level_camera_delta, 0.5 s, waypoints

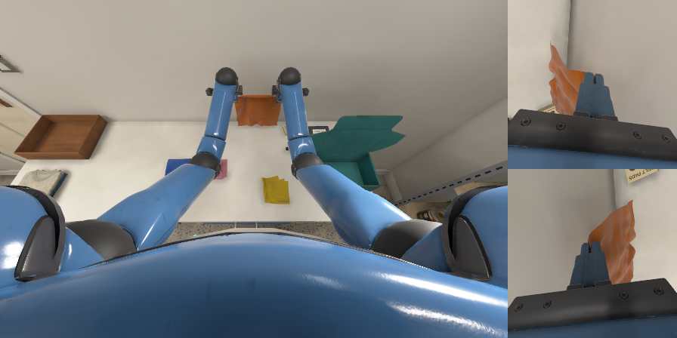R 122 568 682, -1 81 58, 0 58 -81, 2. L -94 567 682, 0 81 59, 0 -59 81, 2. Base. Head 0 63. Camera 842, 0 89 45, 100 0 0

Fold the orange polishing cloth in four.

R503500499500501499499 L497500500500499501501 B500501500
